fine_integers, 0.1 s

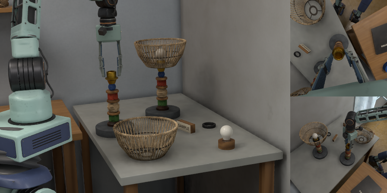R 490 43 996, 0 -1 -100, -62 78 0, 49. Base. Camera -962 -1171 1350, 79 57 -24, 58 -81 -4
48968,4314,99581,10357,-29636,89,4884,0,0,0

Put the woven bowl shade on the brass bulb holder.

48937,4220,100381,10346,-29639,91,4884,-13,-11,1
